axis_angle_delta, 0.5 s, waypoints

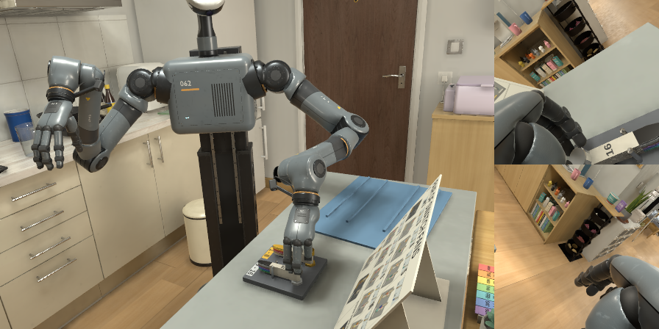R 479 -301 325, 0 1 -100, 100 0 0, 96, tips 17 -13 122, 29 106 123, 6 107 125, -18 107 121. L 575 254 65, -1 0 -100, -98 22 1, 23, tips 17 -28 123, 25 -67 124, 6 -67 125, -14 -43 57. Base. Camera 1338 240 596, -93 -10 -34, -8 99 -7

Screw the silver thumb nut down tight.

right position: 0.1 0.0 0.0; rotation: 0.05 -0.03 -1.00 0.5; thumb: 0.0 0.0 0.0
left position: 0.5 -0.4 0.1; rotation: -0.01 -0.01 1.00 56.6; gripper: 3.0; thumb: 0.0 0.3 0.0; index: 0.0 -0.3 0.0; middle: 0.0 -0.4 0.0; ring: 0.0 0.3 1.0
base: 0.0 0.0 0.0
